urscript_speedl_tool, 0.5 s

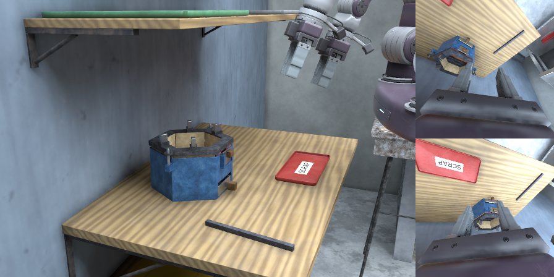R 320 196 1197, -36 93 -6, 4 -5 -100, 52. L 204 146 1055, -35 93 -6, 4 -5 -100, 52. Base. Camera 513, 0 29 96, 100 1 0

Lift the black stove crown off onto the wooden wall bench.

speedl(in_tool([-0.001, 0.002, 0.001, 0.00, 0.00, 0.00]), a=5) # right
rq_move(115) # right
speedl(in_tool([-0.001, 0.002, 0.001, 0.00, 0.00, 0.00]), a=5) # left
rq_move(114) # left
set_base([0.041, 0.221, -0.359])
